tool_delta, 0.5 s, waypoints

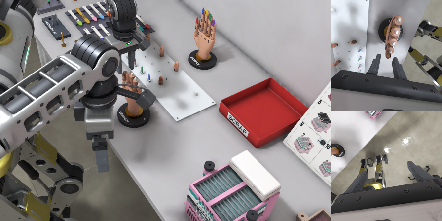R -89 601 487, 0 100 0, 10 0 -99, 110. L -81 792 943, 0 100 0, -84 0 -54, 32. Base. Camera 1758, 4 72 69, 100 -6 0

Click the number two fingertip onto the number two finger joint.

R500500500 L427431496500500500500 B500500500
